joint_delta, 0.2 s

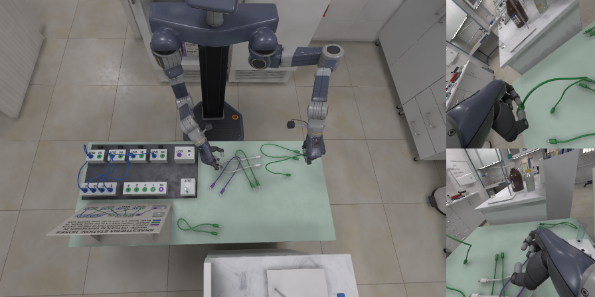R joints -29 18 16 107 19 -70 40, 511 29 907, 10 77 -63, 99 -13 0, 16, tips 17 25 107, 17 69 108, 6 44 74, -10 40 66, -21 39 59. L joints 74 99 -83 93 79 -64 27, 531 391 994, -1 8 -100, -100 -8 0, 3, tips 18 -33 107, 19 -58 108, 6 -45 63, -10 -43 56, -22 -41 51. Torso joints 509. Base. Camera 853 -33 1963, -36 6 -93, 5 100 4

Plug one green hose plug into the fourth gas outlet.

R450505472442451575542499t500500500m500500500r500500499l500500500 L519485569420626472344497t502482489i503517489m500501500r500500500l500500500 T503 B500500500
